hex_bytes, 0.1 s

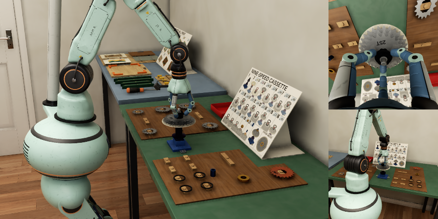R 54 571 1574, 0 100 1, 43 -1 90, 39, tips 0 -27 147, 24 14 147, -24 14 146. Base. Camera 718, 0 33 94, 100 1 0

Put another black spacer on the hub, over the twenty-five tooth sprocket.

7FF800819800800800D52800800800815802807800800800800800800
